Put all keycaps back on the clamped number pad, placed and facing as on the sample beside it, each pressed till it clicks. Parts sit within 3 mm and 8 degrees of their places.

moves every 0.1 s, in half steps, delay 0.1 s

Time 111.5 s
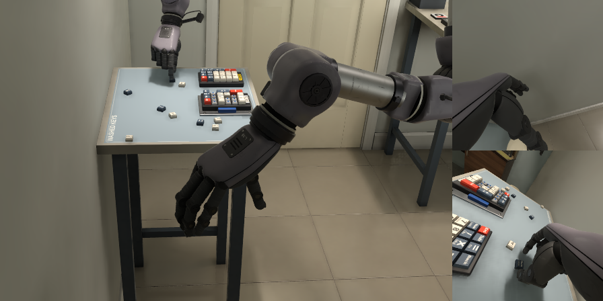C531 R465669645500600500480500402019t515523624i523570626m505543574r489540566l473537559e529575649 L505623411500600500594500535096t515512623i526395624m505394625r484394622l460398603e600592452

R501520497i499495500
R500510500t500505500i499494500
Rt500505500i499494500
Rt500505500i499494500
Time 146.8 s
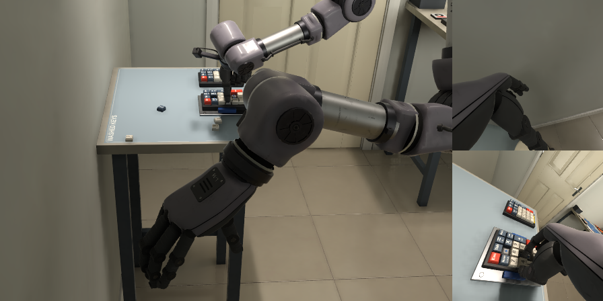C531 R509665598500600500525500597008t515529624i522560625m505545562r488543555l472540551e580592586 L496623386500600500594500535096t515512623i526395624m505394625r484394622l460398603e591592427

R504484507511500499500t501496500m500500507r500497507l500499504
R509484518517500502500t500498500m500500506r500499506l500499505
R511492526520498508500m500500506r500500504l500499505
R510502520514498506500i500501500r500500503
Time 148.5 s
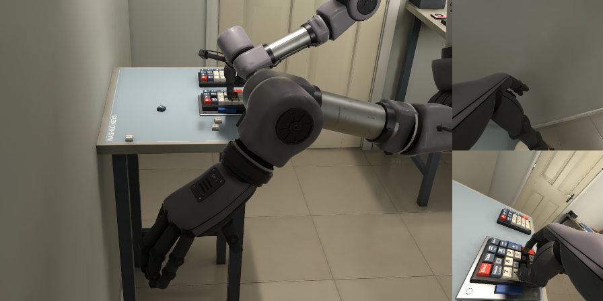C531 R511664603495599512524489596017t515524625i523570625m505544574r489540566l473538559e583591585 L496623387500600500594500535096t515512623i526395624m505394625r484394622l460398603e591592427

R452478498475474491500t500499500
R418484493482454491500t500502499
R392496484494436497500t500503499
R379508475498430501500
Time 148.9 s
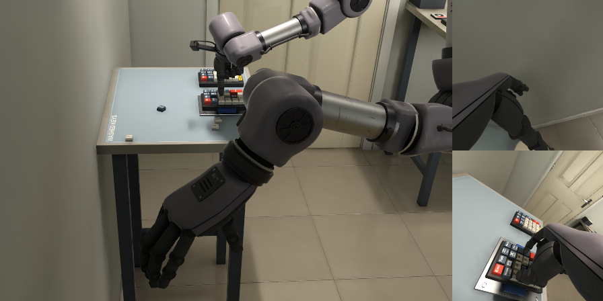C531 R501660602500600500505500600021t515521625i523570625m505544574r489540566l473538559e578592591 L496623387500600500594500535096t515512623i526395624m505394625r484394622l460398603e591592427

R381516479500430500500
R383526482501430502500
R394532483499436503500
R421530487498450501500
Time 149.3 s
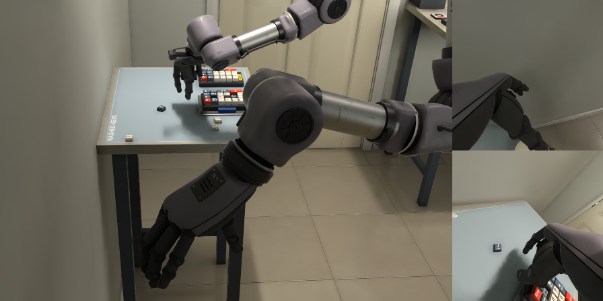C531 R475664598500600500454500589019t515523624i523570625m505544574r489540566l473538559e565596591 L496623387500600500594500535096t515512623i526395624m505394625r484394622l460398603e591592427

R448524491501468502500
R475514495501484502500
R495506498
hold
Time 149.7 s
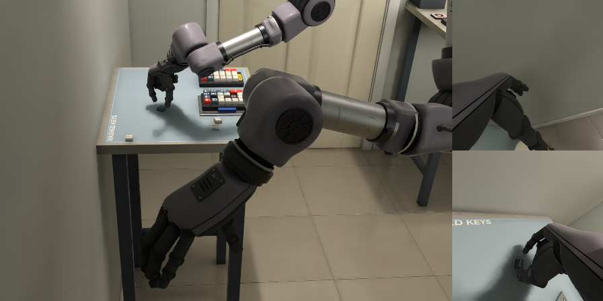C531 R463669595500600500432500573019t515523624i523570625m505544574r489540566l473538559e557597591 L496623386500600500594500535096t515512623i526395624m505394625r484394622l460398603e591592427

hold
hold
R499512498t500502500
R500524500t500505500i500496500
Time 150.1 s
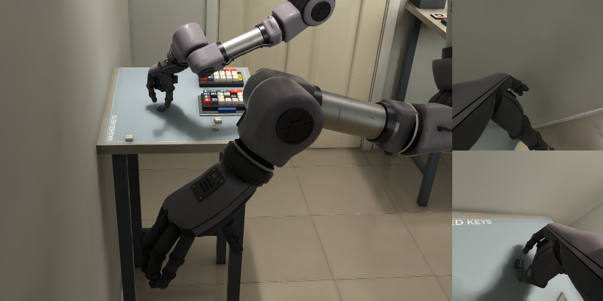C531 R463669596500600500432500573019t515523624i523570625m505544574r489540566l473538559e557597592 L496623386500600500594500535096t515512623i526395624m505394625r484394622l460398603e591592427

R500520500
R500508500t500505500i500496500
R500502500t500504500i500496500
Rt500504500i500496500
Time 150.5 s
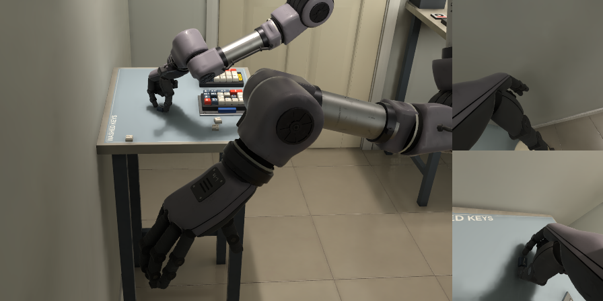C531 R463672596500600500432500573012t515528624i522566625m505544574r489540566l473538559e556597590 L496623386500600500594500535096t515512623i526395624m505394625r484394622l460398603e591592427

Rt500504500i500496500
Rt500504500i500496500
Rt500504500i500496500
Rt500501500i500499500
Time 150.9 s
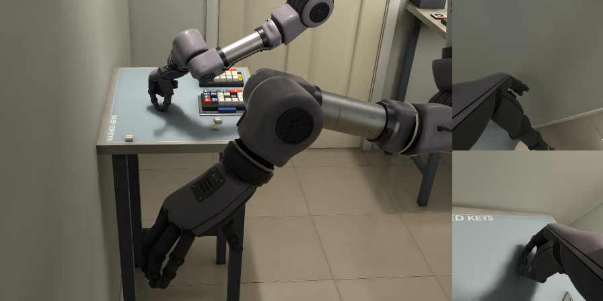C531 R463672596500600500432500573005t515533625i522561626m505544574r489540566l473538559e556597590 L496623387500600500594500535096t515512623i526395624m505394625r484394622l460398603e591592427

Rt501505498i500495498m500500499r500500499l500500499
Rt501510497i499491497m500500497r500500497l500500497
R500494500t501511496i499490496
R504486500t501511497i499490497m500500497r500500497l500500498
R522472504500490500500m500500497r500500497l500500498
R548460509500478500500m500500497l500500498
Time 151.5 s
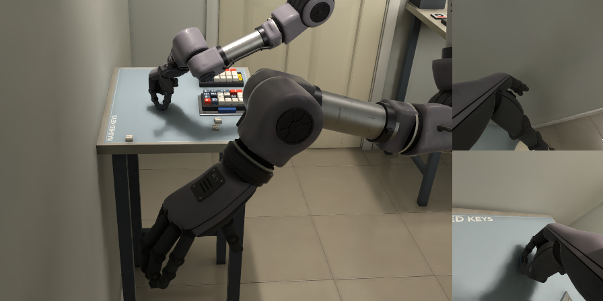C531 R463671595500600500432500573002t514535624i522559625m505544571r489540563l473538556e557597591 L496623386500600500594500535096t515512623i526395624m505394625r484394622l460398603e591592427

R583452518500464500500i499489496m500500497r500500497l500500498
R610454522500450500500
R616474523498446501500t503511497m500500497r500501497l500501498
R609498520497450499500
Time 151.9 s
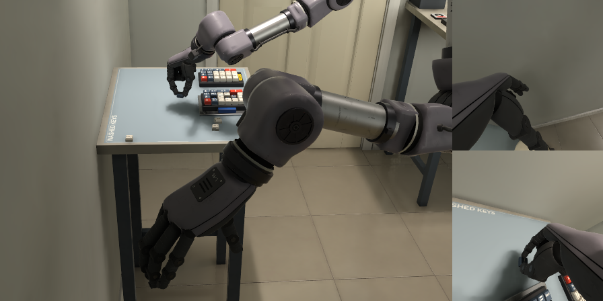C531 R479662599500600501416500554002t514535624i522559625m505544567r489540559l473538554e575587605 L496623386500600500594500535096t515512623i526395624m505394625r484394622l460398603e591592427

R583512513497462499500m500500497r500501498l500501498
R554516508498476501500
R525512505500488500500
Rm500501499r500502499l500501499
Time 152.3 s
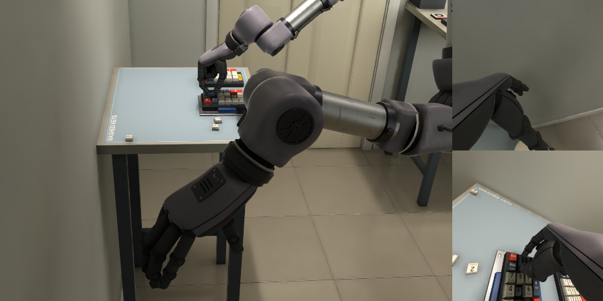C531 R498662602500600500404500527002t514535624i522559625m505544564r488541557l473539552e588573617 L496623386500600500594500535096t515512623i526395624m505394625r484394622l460398603e591592427

hold
hold
hold
R500504500t501505498i499494498
R502506499500502500500t500501500i500499500
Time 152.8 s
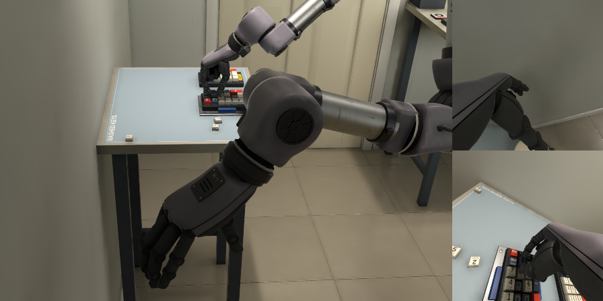C531 R499663602500600500403500526002t514535624i522559625m505545563r488543555l472540551e588572617 L496623387500600500594500535096t515512623i526395624m505394625r484394622l460398603e591592427

R502506499t500499500i500501500
R500504500500502500500
Ri500501500
Rt500499500i500501500
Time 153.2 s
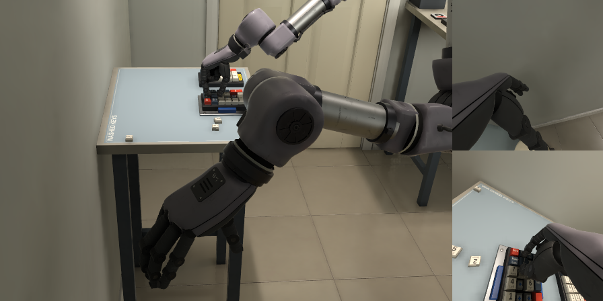C531 R499664602500600500404500527005t514533624i522561626m505545563r488543555l472540551e589573616 L496623387500600500594500535096t515512623i526395624m505394625r484394622l460398603e591592427

Rt500495500i500505500m500500501l500500501
R500500500t501490500i501510500m500499505r500498505l500499504
R496494502500500504500t501490500m500498507r500499505l501498505
R491486505501500511500t501495500m500499507r500499505l501498505
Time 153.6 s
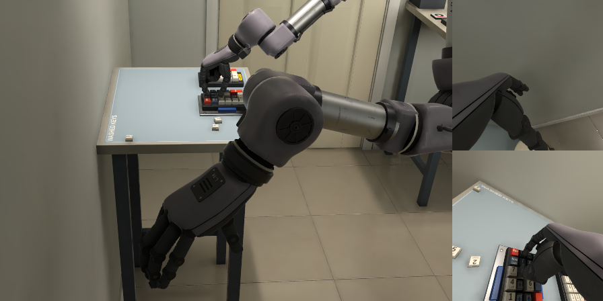C531 R499664602500600500404500527012t514528624i522566625m505544565r488542557l472539552e589573616 L496623387500600500594500535096t515512623i526395624m505394625r484394622l460398603e591592427

R479488511498500517500t500499500i500501500m500500506r500499505l500499504
R469494514492498520500i500499500r500499505l500500503
R478502509494498514500r500499504l500500502
R495510503m500500501
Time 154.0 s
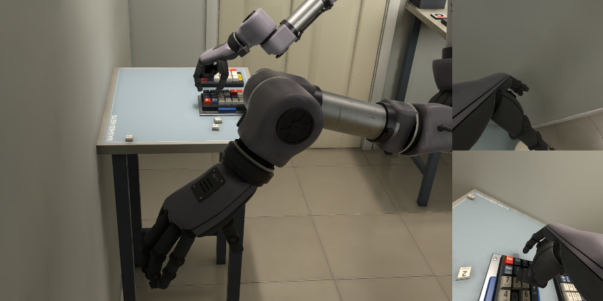C531 R494662604489599498404490527019t515523624i523571626m505543573r489541564l473537558e586571621 L496623386500600500594500535096t515512623i526395624m505394625r484394622l460398603e591592427

R503514496498500501500l500500501
R503514496
R504516498
R504520498
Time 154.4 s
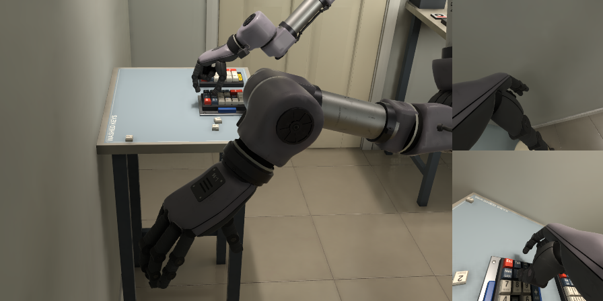C531 R493663604487599496404488526018t515524624i523570626m505543574r489540566l473537559e585571621 L496623387500600500594500535096t515512623i526395624m505394625r484394622l460398603e591592427

R503520496t501498501
hold
Rt501495502
hold
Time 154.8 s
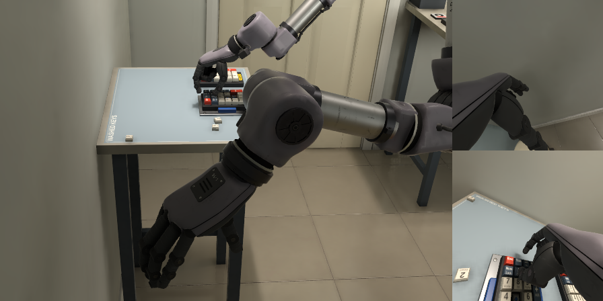C531 R494664604488599495404489526015t515527623i523570626m505543574r489540566l473537560e585571620 L496623387500600500594500535096t515512623i526395624m505394625r484394622l460398603e591592427

R496514497t500493502
R495502498t500492502
R493488499503502501500
R494480489506500490500t501493502
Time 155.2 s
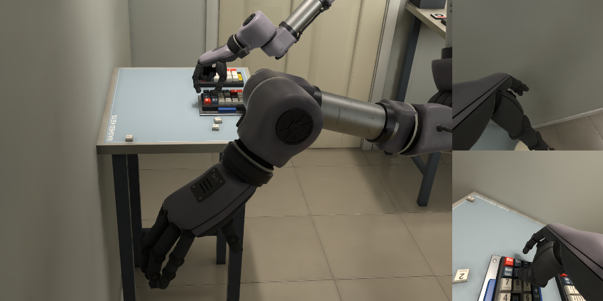C531 R494664604488599496404489526018t515524624i523570626m505543574r489540566l473537560e585571621 L496623387500600500594500535096t515512623i526395624m505394625r484394622l460398603e591592427

R500478478507494478500t500499500
R512488453505488479500t500503499
R526496433503482489500t500504499
R531506421503478496500
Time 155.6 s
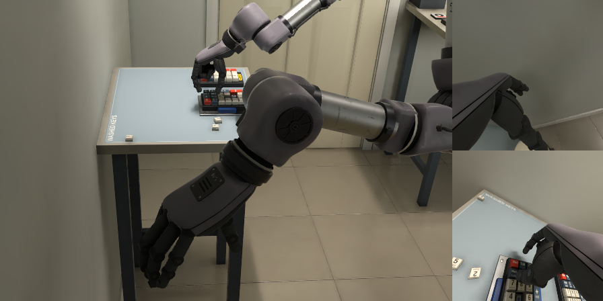C531 R495660597500600499402500520020t515521625i523570626m505543574r489540566l473537560e587573617 L495623387500600500594500535096t515512623i526395624m505394625r484394622l460398603e591592427

R527512423500478500500
R521522437500482500500
R516532458500486500500
R510534477
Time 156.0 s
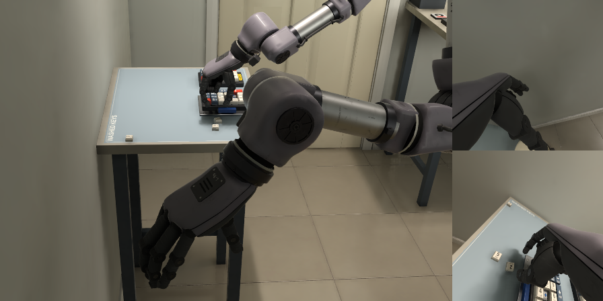C531 R501664582500600500400500506019t515523625i523570626m505543574r489540566l473537560e595579600 L496623386500600500594500535096t515512623i526395624m505394625r484394622l460398603e591592427

R503528492
R500518500
hold
hold
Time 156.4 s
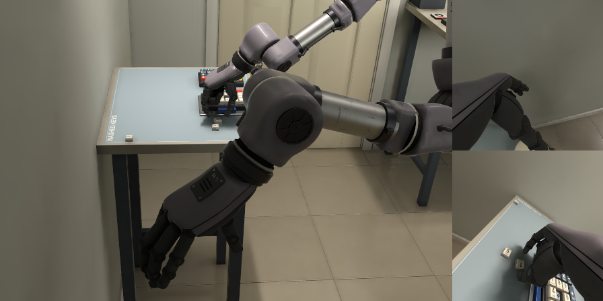C531 R502669580500600500400500504019t515523625i523570626m505543574r489540566l473537560e595581595 L496623387500600500594500535096t515512623i526395624m505394625r484394622l460398603e591592427

hold
hold
R500514500t500502500i500498500
R500526500t500505500i500495500
R498520501t500505500
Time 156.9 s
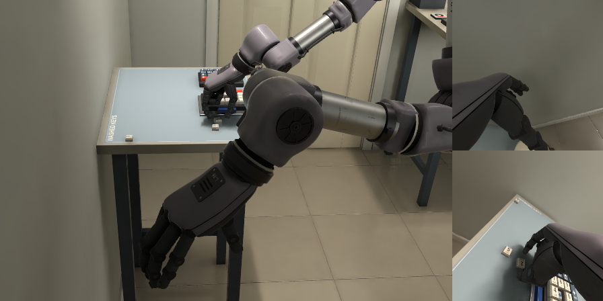C531 R502671581501600500400501504017t515524625i522569626m505543574r489540566l473537560e594581595 L496623387500600500594500535096t515512623i526395624m505394625r484394622l460398603e591592427

R498508501t500505500i500495500
Rt500505500i500495500
Rt500505500i500495500
Rt500505500i500495500
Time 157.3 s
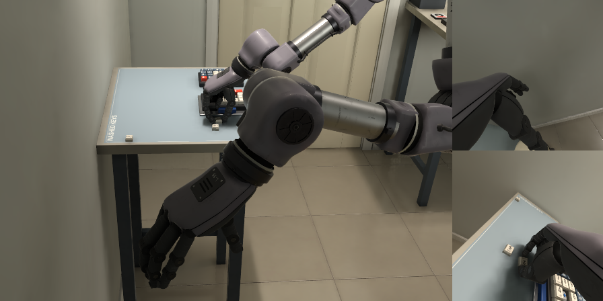C531 R502673581500600500400500504007t515530625i522562626m505543574r489540566l473537560e593582595 L496623387500600500594500535096t515512623i526395624m505394625r484394622l460398603e591592427

Rt500505500i500495500
Rt500504499i500496499
Rt501508497i500492497m500500498r500500498l500500498
Rt501511496i499489495m500500497r500500497
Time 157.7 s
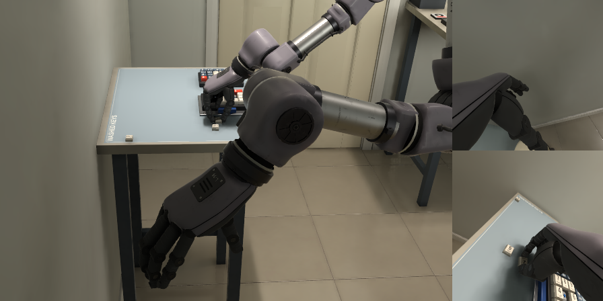C531 R502673581500600500400500504004t515532625i522560626m505543574r489540566l473537560e593582595 L496623387500600500594500535096t515512623i526395624m505394625r484394622l460398603e591592427

Rm500500497r500500497l500500497
R500494500t502512496i499489496m500500497r500500497
R500486500500496500500m500500497r500500497l500500498
R503472505500482500500m500500497r500500497l500500498
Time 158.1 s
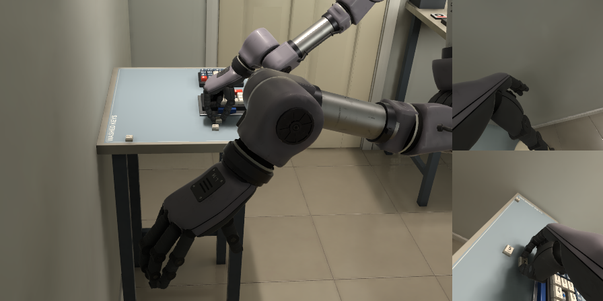C531 R502672581500600500400500504002t514534624i522559625m505543570r489540562l473537556e593582595 L496623386500600500594500535096t515512623i526395624m505394625r484394622l460398603e591592427

R506458511500466500500
R507450519500442500500t503511497i499488496m500500497r500501497l500500498
R509452522500422500500
R509470522500412500500m500500497r500501498l500501498
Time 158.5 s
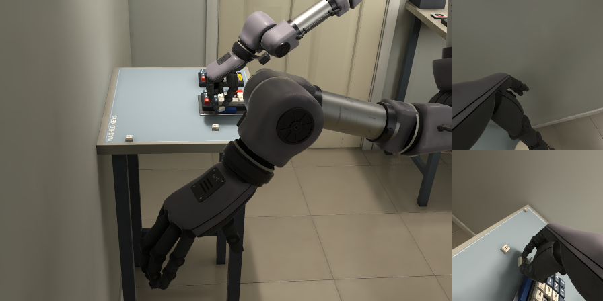C531 R503663583500600500404500471002t514534624i522559625m505543566r488541558l473538554e594576606 L496623386500600500594500535096t515512623i526395624m505394625r484394622l460398603e591592427

R511490521498410501500
R509498522497410499500m500501498r500501499l500501498
R510500524499408498500
R508500525500410500500
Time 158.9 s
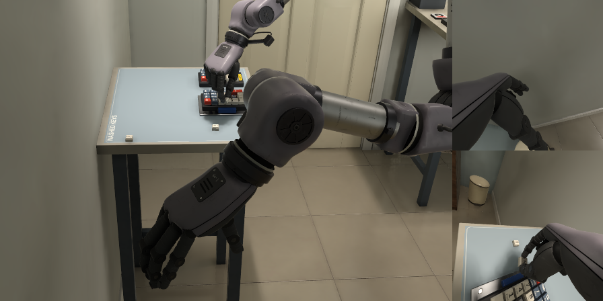C531 R506660588500600500443500418003t515534624i521559625m505544563r488542557l473539552e578563633 L496623387500600500594500535096t515512623i526395624m505394625r484394622l460398603e591592427

R510500524499410498500m500501499r500501499l500501499
R510498524499410498500
R508498525499410498500
R511500526501410497500
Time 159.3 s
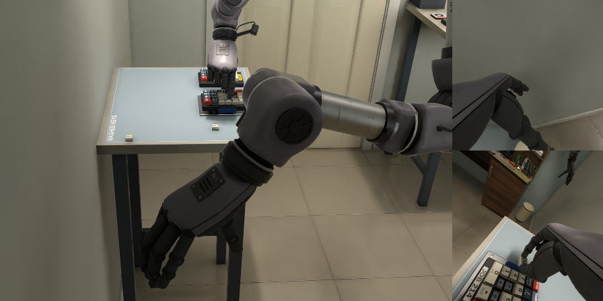C531 R508660593499600500507500400003t515534624i521559625m505545562r488543556l472540551e557556644 L496623387500600500594500535096t515512623i526395624m505394625r484394622l460398603e591592427

R511502526501410497500
R511502526502410499500
R510502524502412499500
R508506525502412499500
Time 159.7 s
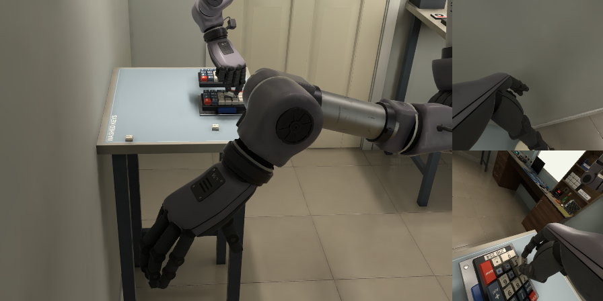C531 R511660598499600499567500426003t515534624i521559625m505545562r488543556l472540551e553564639 L496623387500600500594500535096t515512623i526395624m505394625r484394622l460398603e591592427

R507510523502418499500
R507514517504438498500
R506516511504462498500
R503512505504482500500
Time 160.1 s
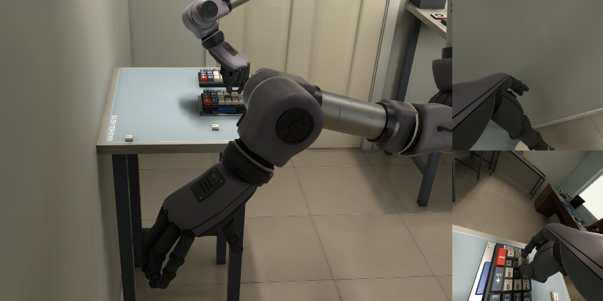C531 R513662602500600499595499470003t515534624i521559625m505545562r488543556l472540551e555576628 L496623386500600500594500535096t515512623i526395624m505394625r484394622l460398603e591592427

hold
hold
R499500503
hold
hold
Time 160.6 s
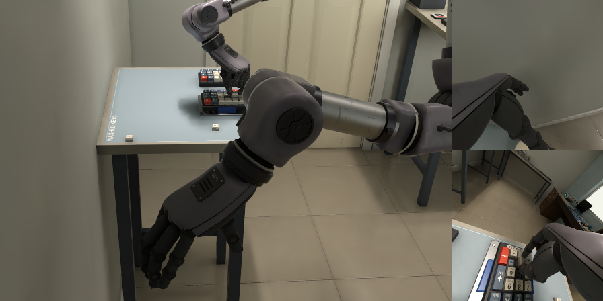C531 R513663602500600500597500475003t515534624i521559625m505545562r488543556l472540551e556580624 L496623386500600500594500535096t515512623i526395624m505394625r484394622l460398603e591592427

hold
R498502501500502500500t502506499i500494498
R498506501500504500500t499500500i500499500
Rt500499500i500501500
R500504500
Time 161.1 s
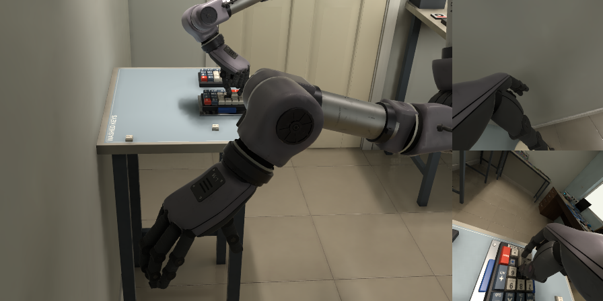C531 R513664603500600500596500473005t514532625i522560626m505545562r488543556l472540551e556580624 L496623387500600500594500535096t515512623i526395624m505394625r484394622l460398603e591592427

Rt501500500i500501500
Rt500499500i500501500
Rt500495500i500505500m500500501
R500500500499500498500t500491500i501510500m500499505r500498504l500499504
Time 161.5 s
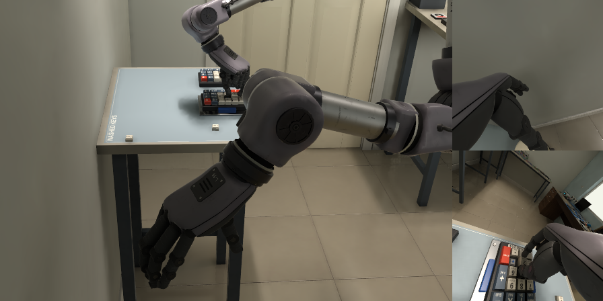C531 R513664603500600500596500473007t514531625i522561626m505545562r488543556l472540551e556580624 L496623386500600500594500535096t515512623i526395624m505394625r484394622l460398603e591592427

R504494498497500495500t500493500i501512500m500499506r500499505l501498505
R509488495498500492500m500500506r500499505l501498506
R522488491503500485500i500501500m500500506r500499505l500499505
R531492486510500479500t501500500i500498500m500499505r500499505
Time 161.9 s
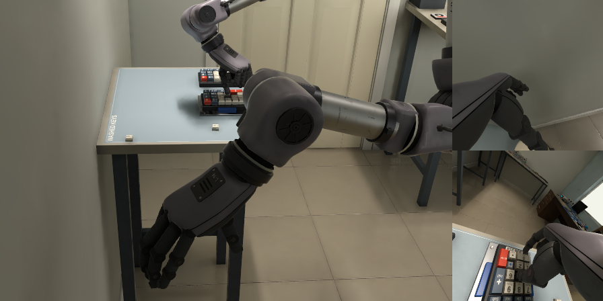C531 R514663602505600500596495473020t514523625i523573626m505544569r488542561l473537557e555580624 L496623387500600500594500535096t515512623i526395624m505394625r484394622l460398603e591592427

R522502486508500485500i500497500m500499504r500499504
R507510496l500500501
R501514502
R502514499
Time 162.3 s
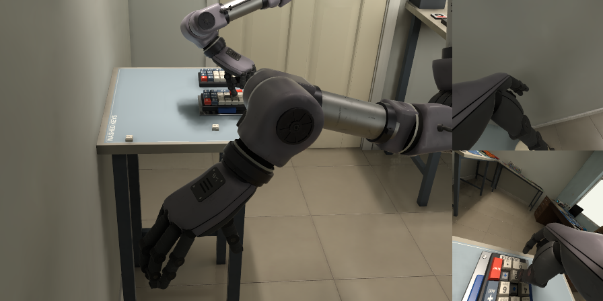C531 R518663601513599504595488473018t515523624i523570626m505543574r489540566l473537559e556584619 L496623387500600500594500535096t515512623i526395624m505394625r484394622l460398603e591592427

R504516495
R507520496t499497500
Rt498496501
hold
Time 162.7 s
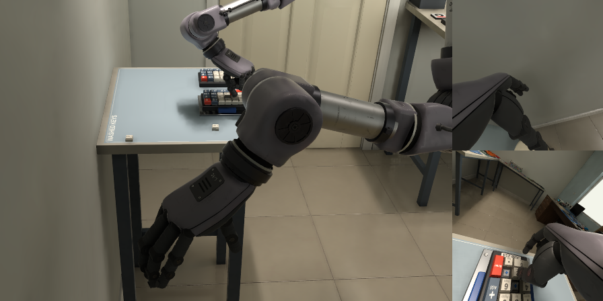C531 R518664600512599505596490473015t516527623i522570626m505543574r489540566l473537559e557585617 L495623387500600500594500535096t515512623i526395624m505394625r484394622l460398603e591592427

Rt498494502
Rt498493502
R508514498t497493502
R506502499t497492502
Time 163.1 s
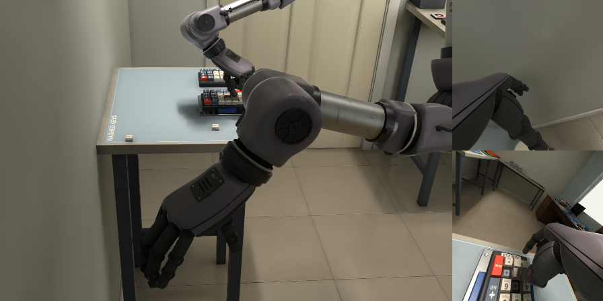C531 R518664600512599505596490473015t516526623i522570626m505543574r489540566l473537559e557585617 L495623387500600500594500535096t515512623i526395624m505394625r484394622l460398603e591592427

R504490498496502497500
R486482489495512512500t498494501
R463478476493524526500t500499500
R438486458497542520500t501503499
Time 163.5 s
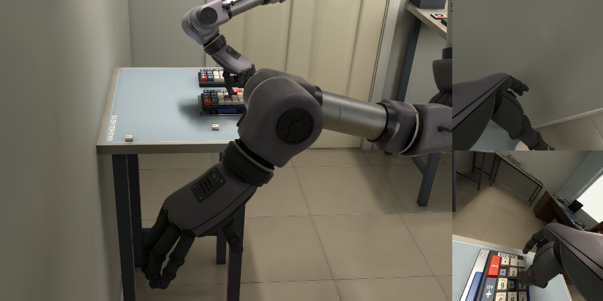C531 R516661599506600502594495467023t514519625i522570626m505543574r489540566l473537559e557582622 L496623386500600500594500535096t515512623i526395624m505394625r484394622l460398603e591592427

R413496441497556508500t501504499
R400498433498562501500
R401498434498562501500
R401500434498562501500
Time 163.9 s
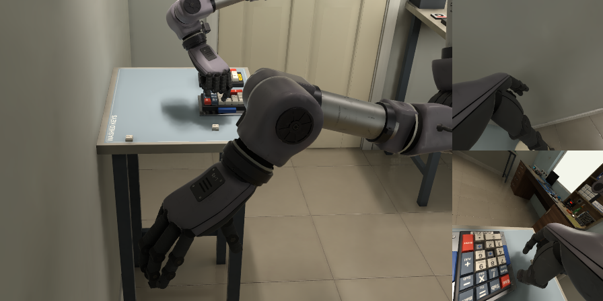C531 R497660586501600501573500432019t514522624i522570626m505543574r489540566l473537559e549582622 L496623386500600500594500535096t515512623i526395624m505394625r484394622l460398603e591592427

R400502433500562500500
R401500432500562500500
R402500433499562503500
R401508434499564503500
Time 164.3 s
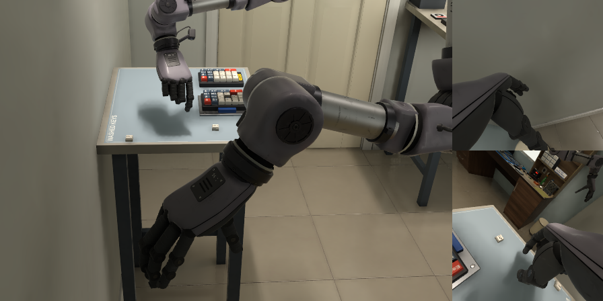C531 R475660571501600500535500406019t514523624i522570626m505543574r489540566l473537559e539589612 L496623386500600500594500535096t515512623i526395624m505394625r484394622l460398603e591592427

R403518435501562502500
R406528436501560502500
R411534440501556502500
R434532455501542502500
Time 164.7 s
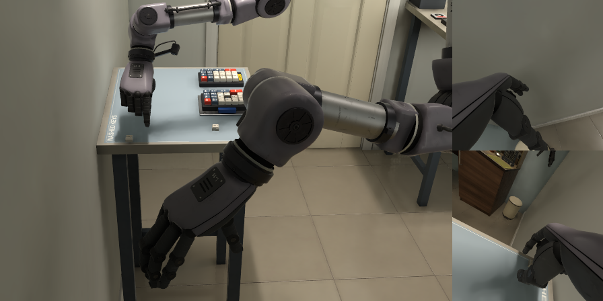C531 R454665557501600499489500401019t514523624i522570626m505543574r489540566l473537559e531594597 L496623386500600500594500535096t515512623i526395624m505394625r484394622l460398603e591592427

R458524472502528504500
R481516490502514504500
R494506497
hold
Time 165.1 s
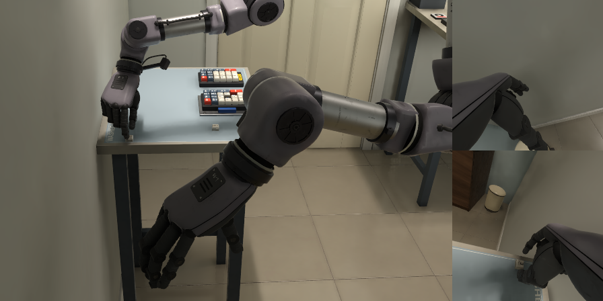C531 R446669552501600500472500404019t514523624i522570626m505543574r489540566l473537559e526596587 L496623386500600500594500535096t515512623i526395624m505394625r484394622l460398603e591592427

hold
hold
R503514501t501503500i500497500
R503524501t501504500i500495500
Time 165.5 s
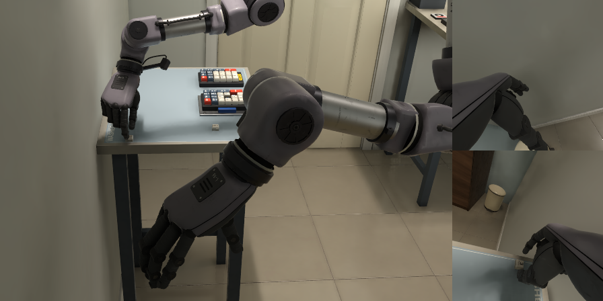C531 R446669552500600500472500404019t515523624i522569626m505543574r489540566l473537559e526596587 L496623387500600500594500535096t515512623i526395624m505394625r484394622l460398603e591592427

R502520499t500504500
R500510500t500504500i500495500
Rt500504500i500495500
Rt500504500i500495500
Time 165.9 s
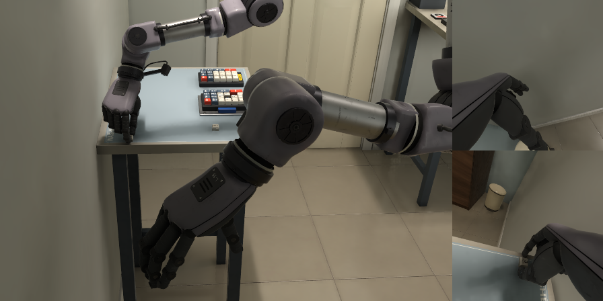C531 R447673552500600500472500404010t515528624i522563626m505543574r489540566l473537559e525596585 L496623386500600500594500535096t515512623i526395624m505394625r484394622l460398603e591592427

Rt500504500i500495500
Rt500504500i500495500
Rt500502499i500498499
Rt501506498i500494497m500500499r500500499l500500499
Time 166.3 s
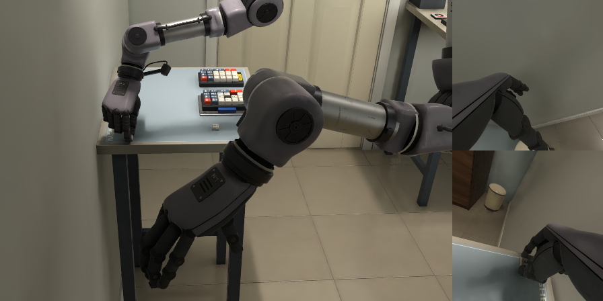C531 R446673552500600500472500404006t515531625i521559626m505543574r489540566l473537559e525596585 L496623386500600500594500535096t515512623i526395624m505394625r484394622l460398603e591592427

Rt501510497i499490496m500500497r500500497l500500497
Rt501511497i499490496
R500494500m500500497r500500497l500500497
R503484501i499490497m500500497r500500497l500500498
R516470514i499491497m500500497l500500498
